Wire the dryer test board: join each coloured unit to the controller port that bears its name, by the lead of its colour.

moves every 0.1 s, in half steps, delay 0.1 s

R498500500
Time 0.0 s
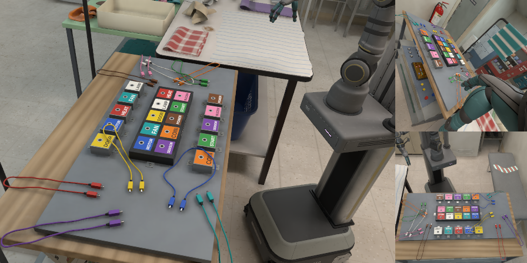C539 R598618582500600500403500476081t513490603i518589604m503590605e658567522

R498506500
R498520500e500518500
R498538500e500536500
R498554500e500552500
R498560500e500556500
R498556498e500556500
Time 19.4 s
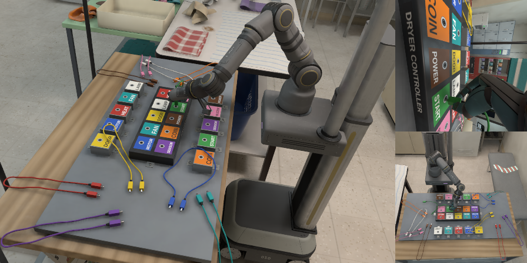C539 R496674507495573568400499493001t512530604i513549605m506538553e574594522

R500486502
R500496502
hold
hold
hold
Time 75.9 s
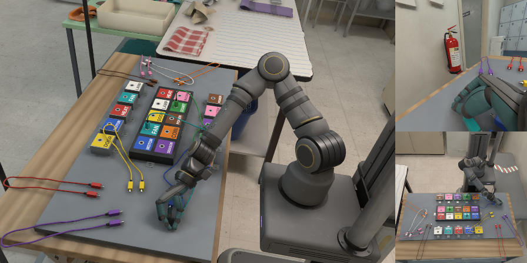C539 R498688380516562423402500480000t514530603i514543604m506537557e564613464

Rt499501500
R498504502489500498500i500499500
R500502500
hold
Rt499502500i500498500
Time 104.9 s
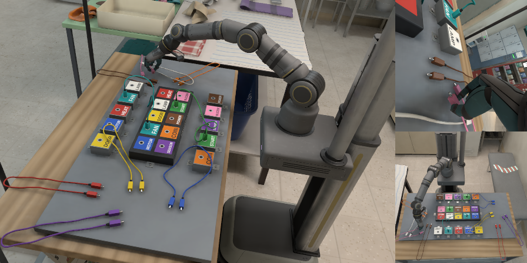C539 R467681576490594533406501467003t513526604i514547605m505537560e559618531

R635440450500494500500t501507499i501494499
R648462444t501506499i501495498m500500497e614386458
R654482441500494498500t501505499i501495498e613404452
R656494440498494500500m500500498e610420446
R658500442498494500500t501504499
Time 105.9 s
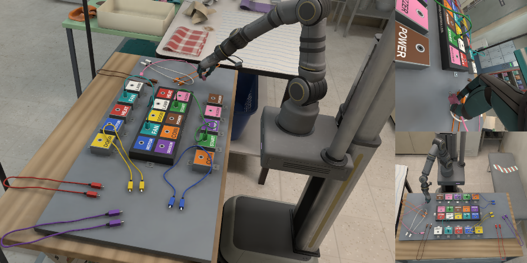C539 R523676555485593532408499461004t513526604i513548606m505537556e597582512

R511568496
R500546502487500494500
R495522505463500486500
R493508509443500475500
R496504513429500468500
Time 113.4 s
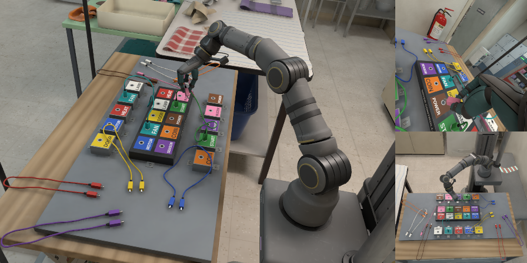C539 R503653496496600494407494465002t514527604i514547605m506538553e569604444

R487502602576504538500
R487506602576504538500
R488524595571502536500
R491544587563502534500
R495574562545502523500
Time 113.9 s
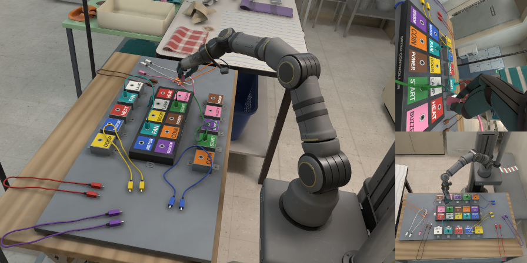C539 R499653517471586543408488462002t514527604i514547605m506538553e575600443

R498592535
R498590513511500504500
R498572502
R498544500
hold
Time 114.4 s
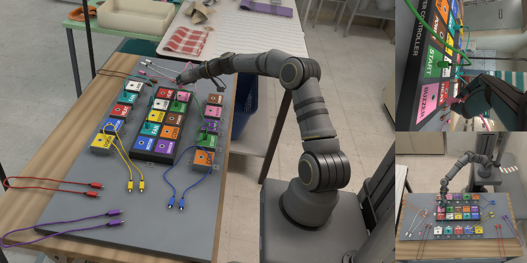C539 R499668526463572559409487460002t514527604i514547605m506538553e578607450

Rt502525489
hold
hold
R497502496503500491500
R497506494507500484500
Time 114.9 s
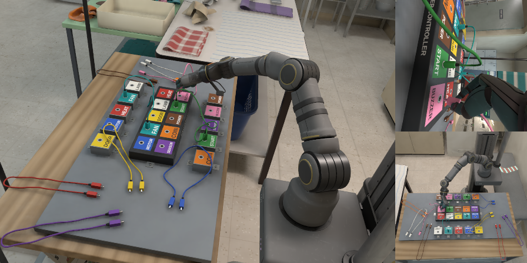C539 R498671526463572559409487460002t514528604i514547605m506538553e579608451

R495506495507500484500
R497508496
hold
hold
hold
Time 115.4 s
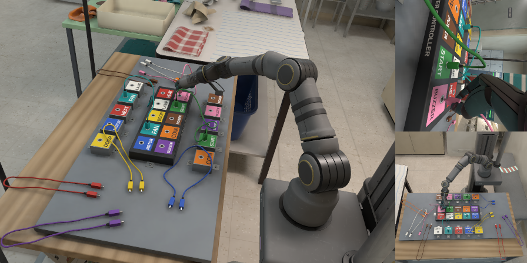C539 R498672525469573561409495459002t514528604i514547605m506538553e576607450

R500500500
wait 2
R500500500
R500502500
R500506500
R500508500498500502500
R500510500
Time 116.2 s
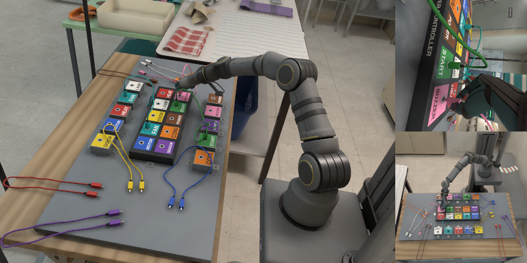C539 R498673525469573561409495459002t514528604i514547605m506538553e576607450

R500510500
R498508500500500500500
hold
hold
hold
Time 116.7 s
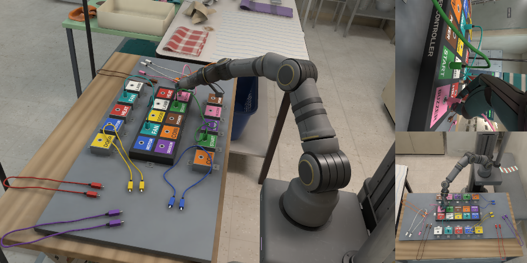C539 R498674525468573561409493460002t513528604i514547605m506538553e577608451

R500504500
R500506500t503527487i506473484
R504512499t503529486i506471483
R506518499i506471482
R508522501500496498500
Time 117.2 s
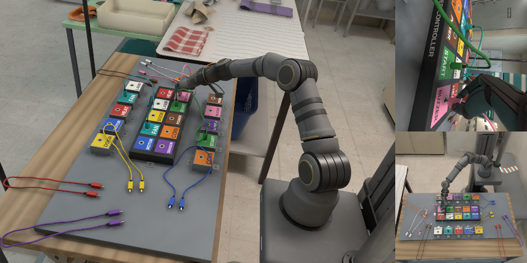C539 R498674525468572561409493459002t511528604i513547605m506538553e577608451

R509524503500492498500
R509522505500484498500
R507522507500476498500
R508522511500468498500t508527487
R508522511500464498500
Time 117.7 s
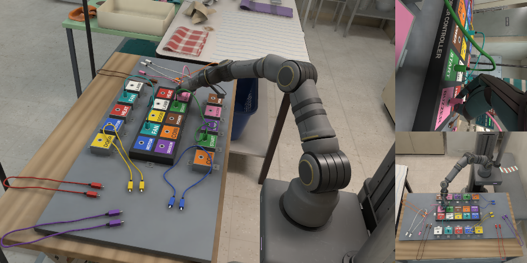C539 R499676524462572558413493451000t507530603i514548605m506538553e578610452

R508522513500462498500t511527487i506470482
R506520511500464498500
R503510508500472498500
R499502504
R496500503
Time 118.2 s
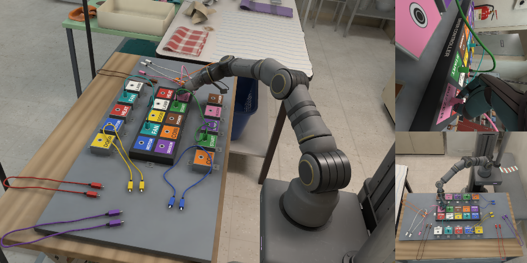C539 R499677525449572547427493432001t509530603i513548605m506538553e576619457

hold
R498502502
hold
Rt509528487
hold
Rt505515495i503484493
R500500502t499500500i500500501
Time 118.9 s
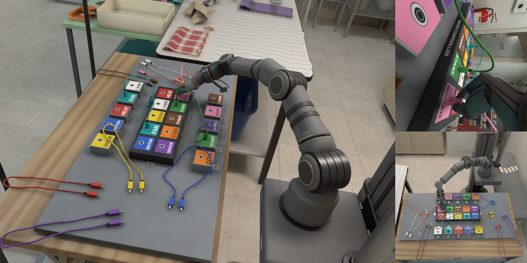C539 R499677525449573546428493431001t511529603i514548606m506538553e575621457

R500500502t499499500i498501500
Rt499498500i496501499
R500496500t500498500i499501499
R503488495t500497500i499501499
R512472488t501493500i498508499m500499503
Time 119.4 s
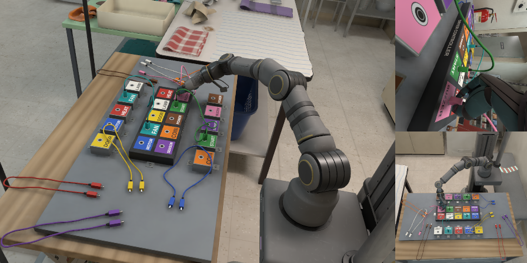C539 R499677526449573546428494431006t510527604i514552606m506538553e575621457

R523454478t502495501i498508499
R529442470i499505500m500499506
R533436468
R528446473t501500500m500501503
R517466483t501500500m500500502
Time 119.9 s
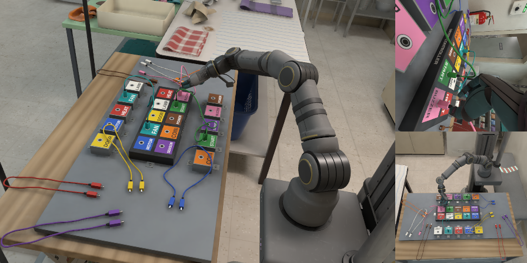C539 R504667521449572546428494431014t512521605i512559605m506537559e579611454

Ri500499500m500500503
hold
hold
R496476501500502500500t500497500i500502500
R486454500498504500500t500493500i500506500
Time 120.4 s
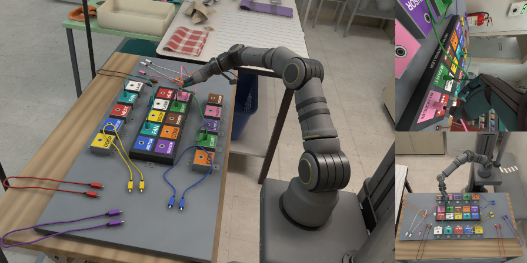C539 R506664520449573546428494431014t512521604i512558605m506537562e581607451

R455438498489518506500
R420442494477532510500
R390456489470544515500
R382470486466548516500
R394484484466546516500
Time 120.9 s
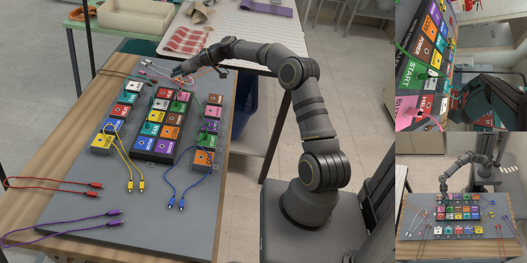C539 R493654519453576546418482446023t512515604i512564605m506537562e577606449

R412492483470540515500
R434498485478530512500
R453500488483522509500
R472500493
R485500497
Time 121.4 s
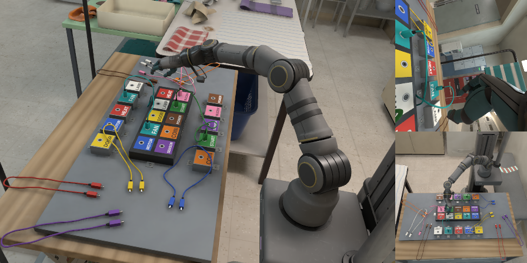C539 R478653516457580543410467471023t512514604i512564605m506537562e570606447

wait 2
R500500500
hold
B500498500
B500493500
B500485500
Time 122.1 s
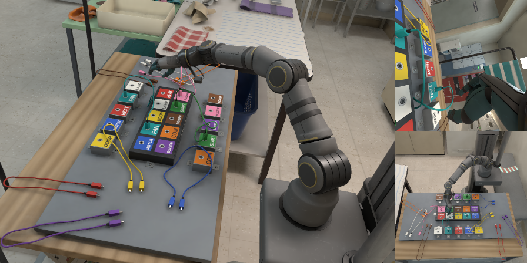C539 R477653516457580542410467472023t512514604i512564605m506537562e569607447

B500476500
B500468500
B500461500
B500454500
B499448500
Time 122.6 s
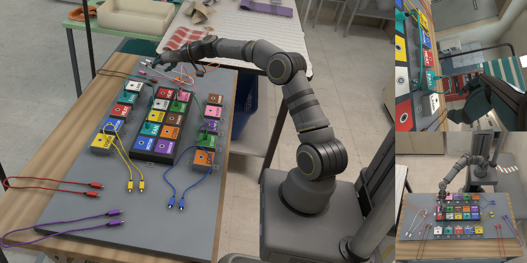C539 R479653528457580542410467472023t512514604i512564605m506537562e571607460

B499442500
B500437500
B500432500
B500429500
B499427500
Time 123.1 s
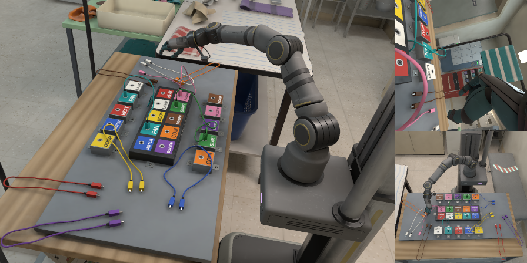C539 R484653559457580542410467472023t512514604i512564605m506537562e576607490

B499426500
B500425500
B500425500
R498500500500502500500 B500427500
B499429500
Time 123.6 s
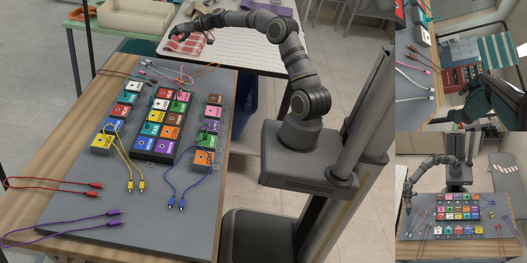C539 R490653597457580542410467472023t512514604i512564605m506537562e582607528

B500433500
B500437500
B500442500
B499447500
B500454500
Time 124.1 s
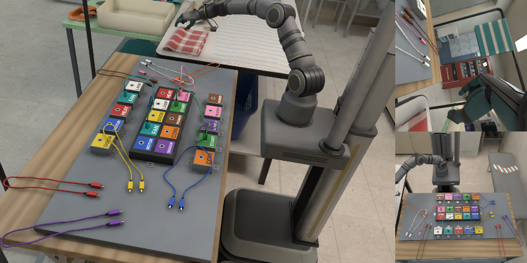C539 R495653631458580543410466473023t512514604i512564605m506537562e587606561

B500461500
B500468500
B500476500
B500484500
hold
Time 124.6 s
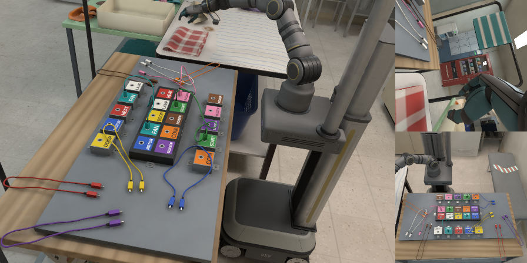C539 R498653650458580543410466473023t512514604i512564605m506537562e590606580

R499498496
hold
hold
hold
hold
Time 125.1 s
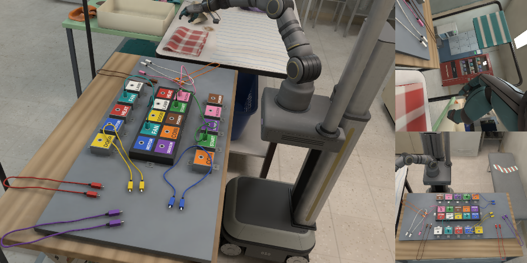C539 R499653651458580543410466473023t512514604i512564605m506537562e591606582

hold
R479500494492510503500
R457502485483520507500
R428506474470536513500
R412510463461546519500
R405510456455554522500
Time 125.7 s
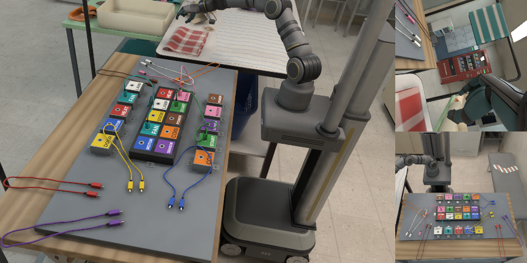C539 R493653649459582540409462484024t512514604i512564605m506537562e588607581

R406510449453556522500
R411506446455558524500
R417500443456556526500
R427490444460554529500
R435478444463552533500
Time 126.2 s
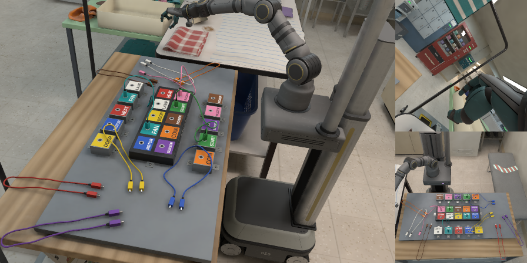C539 R475656639459587529419451532024t512514604i512564605m506537562e576608573

R446468447469546534500e439498407
R455464449473542533500e437508393
R464466456480534528500e439520393
R471472462484526523500e444532400
R478482469487522517500e450542411
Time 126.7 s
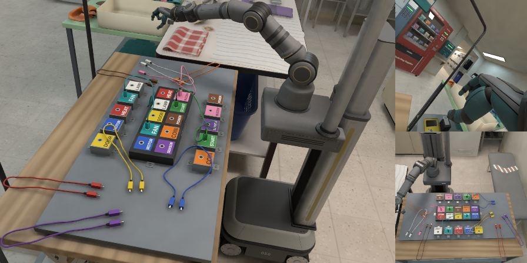C539 R464651629449583524446448566024t512514604i512564605m506537562e564609555

R485494470486518513500e456546422
R487502470483520509500e463552429
R488506468481520509500e467554439
R490508463480524512500
R489510459478526514500
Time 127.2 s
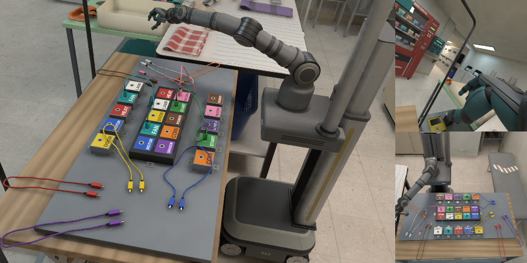C539 R460650622445581522460451578024t512514604i512564605m506537562e555618539

R489510451476530516500
R488512445475532519500
R489512437473536521500
R492516430472538523500
R494522422470542526500
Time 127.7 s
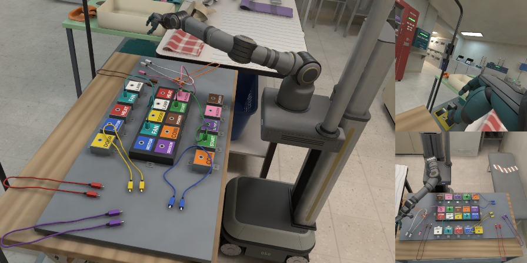C539 R458652612441578520482462591024t512514604i512564605m506537562e551630528

R499530411468544528500
R503540400466548528500
R509552389465552531500
R518564381467554530500
R526574380469556532500e525564437
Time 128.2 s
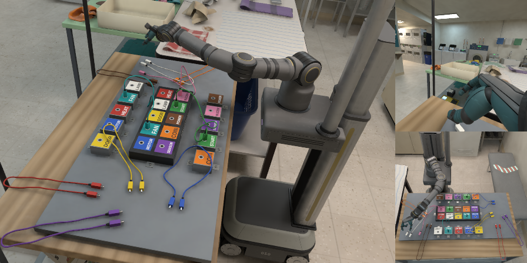C539 R457659593434571523516483597024t512514604i512564605m506537562e552641515

R528580394477550528500
R526580414484540525500
R519572446491524518500
R514558473
R507538491497504505500
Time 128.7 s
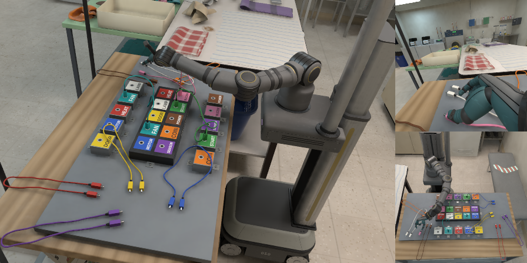C539 R462673573430562534547504588024t512514604i512564605m506537562e557653505

R502520500
hold
hold
hold
hold
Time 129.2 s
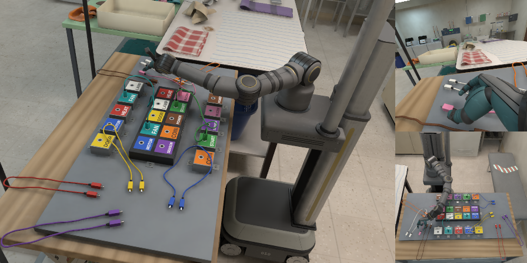C539 R463678572429561535548506587024t512514604i512564605m506537562e558655504

hold
hold
R503498504
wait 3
R486518511504500497500t500504500i500497500
R473536517508500497500t500506500i500494500
R465548520507498495500t500506500
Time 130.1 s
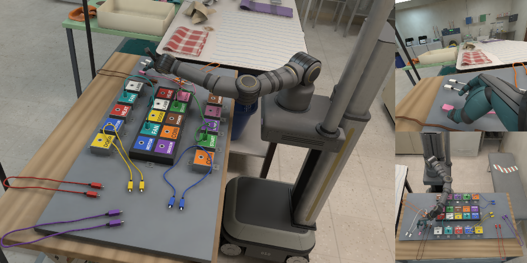C539 R462679573430562535548505587021t512516605i512563605m506537562e557655504

R471546517506498497500t500505500i500494500
R482534511t500504500i500494500
R491524508t500504500i500494500
Rt500504500i500494500
R498506502t500504500i501494500
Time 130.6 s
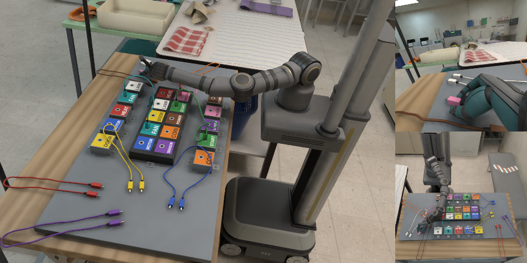C539 R457687576430562537548501588009t513523605i513553606m506537562e554658513

Rt500505500i501494500
Rt500505500i501493500
Rt500502499i500498499
Rt500509497i501491496m500500499
Rt501517494i503483492m500500497
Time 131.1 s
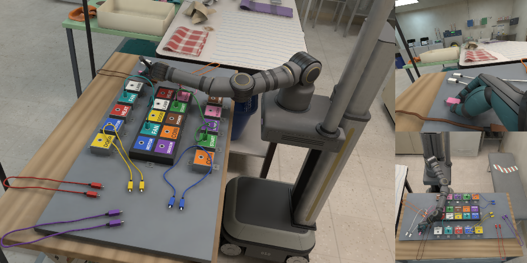C539 R457687576430562537548501588004t513526605i513548606m506537562e554659513

Rt501519493i503481492
Rt501513496i502489496m500500497
R502486500500498498500t500512496m500500497
R507460495500496498500t501512496
R514432487499486494500m500500497e514474455
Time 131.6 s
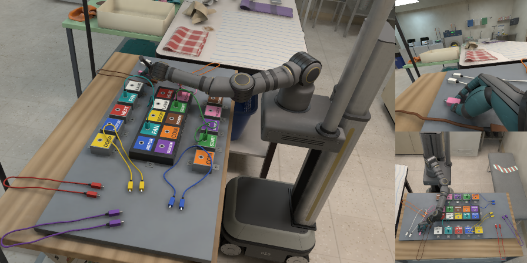C539 R457687576430562536547501588003t513527604i514547605m506537558e554658513

R525414479496472490500e524456431
R532414474495458485500m500500498e533440421
R536420473495450483500m500500498e536422425
R538430473495448481500t502514496i502487495m500500498
R538438473496446478500t502516494i502484493m500501498
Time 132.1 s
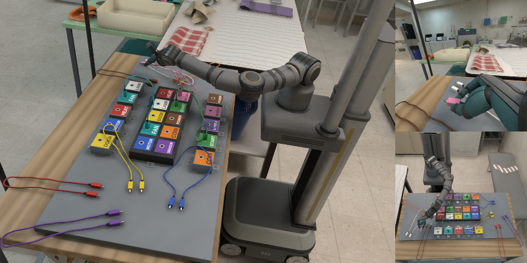C539 R462671570429568518526501597003t513527604i514547605m506537554e559649501

R536444471498444476500t502519493i503482492
R536448471500442476500t503522491i504480490
R535452469502440475500t503524490i504477488
R537454469506436475500t504526489i505475487e541388511
R537456465508432474500e542396519
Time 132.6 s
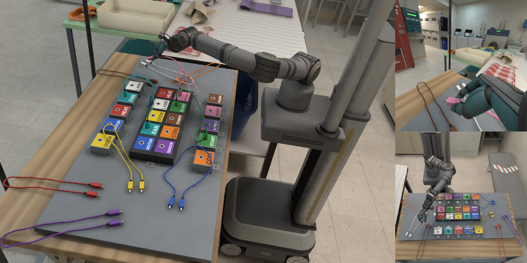C539 R470661563439579491487501599002t513528604i514547605m506538553e566627495

R538460463510428474500e541402527
R540464461512426474500t503523490i504478488e540410534
R540470461516424475500t502516494i503484493e539420536
R540476461518424477500t502511496i502489495e537432536
R539484459521424478500e534444533
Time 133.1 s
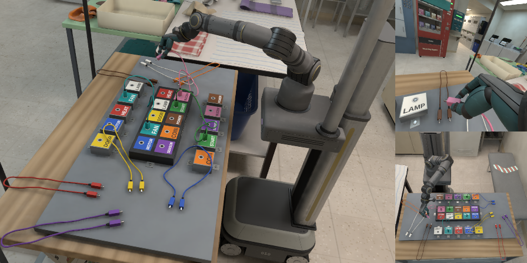C539 R478654555464589474441500581003t513527604i514547605m506538553e574607500

R539490457521424480500e532452531
R539494457524424484500e531458527
R539496459526424485500i502488496
R539498457527424489500
R539498457527424491500
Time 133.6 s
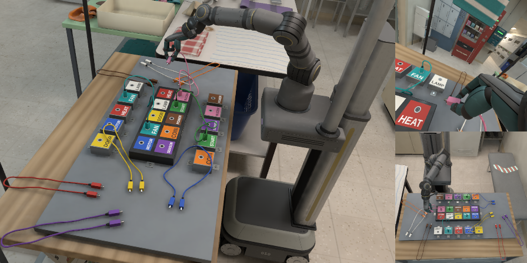C539 R487652546489597477408499540003t513527604i514548605m506538553e581597506

R541498454528424495500
R541498456528426497500e538470520
R543498454529426501500e540472519
R543500456529426503500e542472521
R545500456528424507500e546470529
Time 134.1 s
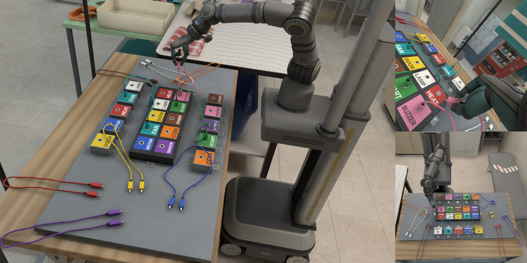C539 R496652537499600494401499488003t513527604i514548606m506538553e589590510

R545500458528424509500
R545498458526424512500
R545498458525426514500
R545500458521426517500e551472562
R545500458520426519500e549476571
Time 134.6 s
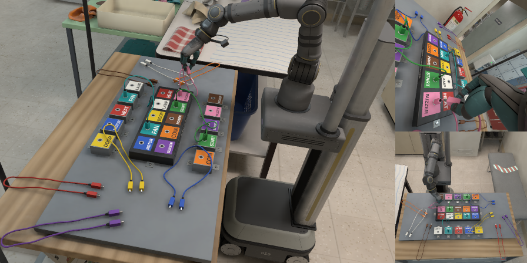C539 R505652529490599511420499440003t513527604i514548606m506538553e599584518

R546502460518424521500e543482559
R546502460514424524500e535490528
R548504461512424524500e526496497
R546502460509426527500e522500484
R546500461507426527500
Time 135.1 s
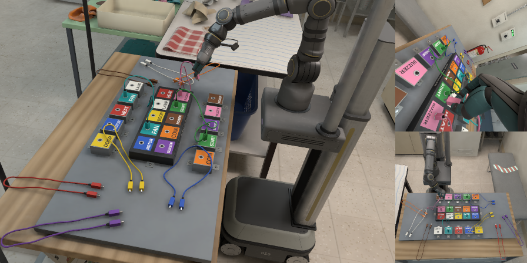C539 R513652520468594511462498408003t514527604i514548606m506538553e607581526

R546500461503426530500
R544502464501424530500
R544504464499424529500
R543508466495424527500
R539514469494430525500t503514496i502485494
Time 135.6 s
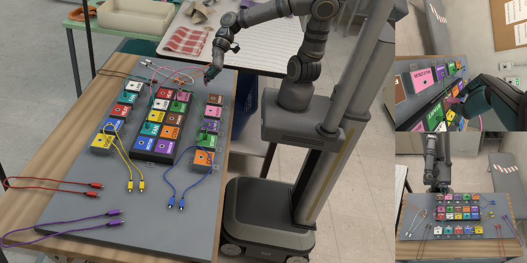C539 R522652512449585491513497401003t514527604i514548606m506538553e610581525

R534522474492440522500t502517494i502482492
R528528477491448518500t502512497i501488495
R524538484492456514500e472506604
R516556489494470511500i499488495e466518628
R509574494497482507500e459532635
